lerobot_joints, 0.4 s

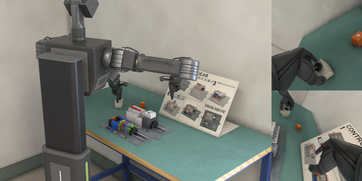R joints 65 89 -86 122 69 -36 15, 431 -330 149, 0 1 -100, 90 43 0, 21, tips 12 16 104, 12 62 105, 5 37 62, -9 34 56, -18 33 50. L joints 86 13 -125 98 41 -70 123, 500 30 47, 0 0 -100, -97 -25 0, 31, tips 13 -9 105, 13 -69 105, 5 -36 63, -8 -34 55, -18 -33 50. Torso joints 828. Base. Camera -1542 -1046 973, 85 40 -35, 42 -91 -1
{"right_j1.pos": 65.0, "right_j2.pos": 88.7, "right_j3.pos": -86.3, "right_j4.pos": 121.5, "right_j5.pos": 69.0, "right_j6.pos": -35.7, "right_j7.pos": 14.8, "right_grip.pos": 26, "right_thumb_x.pos": 12.3, "right_thumb_y.pos": 16.0, "right_thumb_z.pos": 104.2, "right_index_x.pos": 12.5, "right_index_y.pos": 62.4, "right_index_z.pos": 104.9, "right_middle_x.pos": 5.3, "right_middle_y.pos": 36.6, "right_middle_z.pos": 62.3, "right_ring_x.pos": -8.6, "right_ring_y.pos": 33.5, "right_ring_z.pos": 55.8, "right_little_x.pos": -17.7, "right_little_y.pos": 32.8, "right_little_z.pos": 50.0, "left_j1.pos": 85.9, "left_j2.pos": 12.7, "left_j3.pos": -125.4, "left_j4.pos": 98.2, "left_j5.pos": 40.9, "left_j6.pos": -70.4, "left_j7.pos": 122.8, "left_grip.pos": 38, "left_thumb_x.pos": 12.7, "left_thumb_y.pos": -9.1, "left_thumb_z.pos": 104.7, "left_index_x.pos": 12.8, "left_index_y.pos": -69.1, "left_index_z.pos": 105.4, "left_middle_x.pos": 5.0, "left_middle_y.pos": -36.3, "left_middle_z.pos": 62.5, "left_ring_x.pos": -8.1, "left_ring_y.pos": -33.9, "left_ring_z.pos": 55.3, "left_little_x.pos": -18.0, "left_little_y.pos": -32.9, "left_little_z.pos": 50.4, "t1.pos": 827.8, "forward.pos": 0.0, "left.pos": 0.0, "turn_left.pos": 0.0}

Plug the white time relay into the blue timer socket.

{"right_j1.pos": 65.1, "right_j2.pos": 88.7, "right_j3.pos": -86.2, "right_j4.pos": 121.6, "right_j5.pos": 69.1, "right_j6.pos": -35.8, "right_j7.pos": 14.7, "right_grip.pos": 26, "right_thumb_x.pos": 12.4, "right_thumb_y.pos": 15.9, "right_thumb_z.pos": 104.2, "right_index_x.pos": 12.4, "right_index_y.pos": 62.2, "right_index_z.pos": 104.9, "right_middle_x.pos": 5.2, "right_middle_y.pos": 36.6, "right_middle_z.pos": 62.5, "right_ring_x.pos": -8.6, "right_ring_y.pos": 33.5, "right_ring_z.pos": 55.7, "right_little_x.pos": -17.4, "right_little_y.pos": 32.9, "right_little_z.pos": 50.1, "left_j1.pos": 85.0, "left_j2.pos": 12.9, "left_j3.pos": -124.9, "left_j4.pos": 97.9, "left_j5.pos": 40.1, "left_j6.pos": -70.7, "left_j7.pos": 122.6, "left_grip.pos": 39, "left_thumb_x.pos": 12.8, "left_thumb_y.pos": -8.9, "left_thumb_z.pos": 104.7, "left_index_x.pos": 12.9, "left_index_y.pos": -69.3, "left_index_z.pos": 105.4, "left_middle_x.pos": 5.0, "left_middle_y.pos": -36.7, "left_middle_z.pos": 62.3, "left_ring_x.pos": -8.1, "left_ring_y.pos": -33.2, "left_ring_z.pos": 55.2, "left_little_x.pos": -17.8, "left_little_y.pos": -33.0, "left_little_z.pos": 50.0, "t1.pos": 827.4, "forward.pos": 0.0, "left.pos": 0.0, "turn_left.pos": 0.0}
